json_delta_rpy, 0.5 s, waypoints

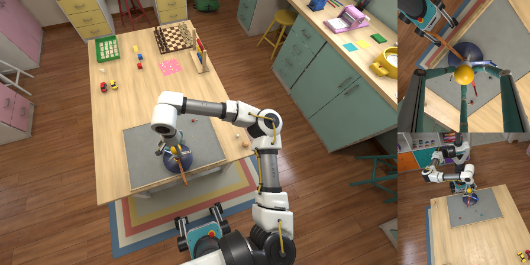R 543 5 177, 0 0 -100, 97 25 0, 48, tips 0 -30 199, 27 16 199, -26 15 199. Base. Camera 264 -23 927, 40 -13 -91, -31 -95 0

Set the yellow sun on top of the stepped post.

{"arm": {"position": {"x": -0.2, "y": 5.8, "z": -7.4}, "rotation": {"roll": 0.2, "pitch": 0.2, "yaw": 1.5}, "grip": 0.19, "thumb": {"thumb_x": 0.0, "thumb_y": 10.4, "thumb_z": -2.0}, "index": {"index_x": -13.8, "index_y": -7.9, "index_z": -3.6}, "middle": {"middle_x": 13.0, "middle_y": -7.8, "middle_z": -3.2}}, "base": {"forward": 0.1, "left": -0.2, "turn_left": 0.0}}
